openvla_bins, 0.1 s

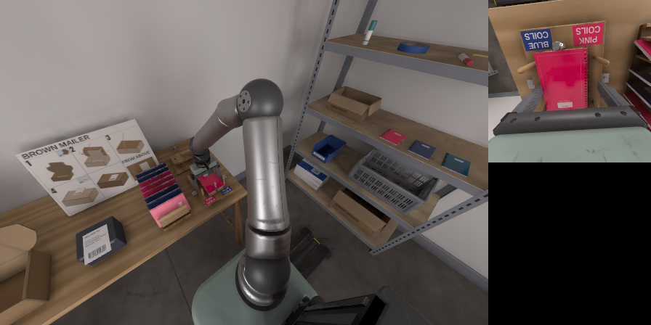R -180 85 805, 0 69 72, -80 43 -42, 110. Base. Camera 1489, 0 -69 -72

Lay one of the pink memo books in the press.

127 129 127 128 128 128 255 128 128 128
